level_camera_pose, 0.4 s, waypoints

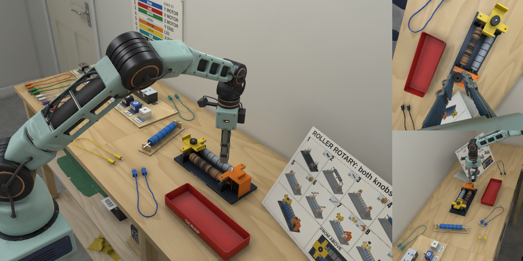R 105 726 948, 0 100 0, 17 0 99, 26. Base. Camera 888, 1 56 83, 100 -2 0
R526681487500600500517500599026 B500500500

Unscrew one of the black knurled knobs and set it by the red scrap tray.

R519686481500600499579501562000
